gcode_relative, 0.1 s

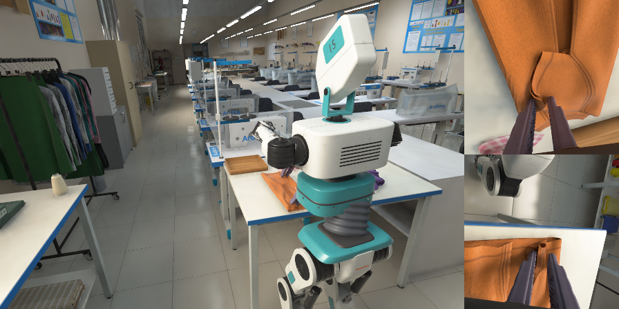R 261 39 26, 8 61 -79, 10 78 61, 19. L 549 -65 30, 50 8 -87, 11 98 15, 20. Base. Camera -691 648 743, 89 -27 -37, -31 -95 -5

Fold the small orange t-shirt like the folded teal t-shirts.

T1 G91 G1 X-0.2 Y-3.4 Z1.1 A0.0 B0.0 C0.0 S23.0
T2 G91 G1 X-0.3 Y-6.0 Z1.0 A-2.1 B-0.1 C0.0 S23.1
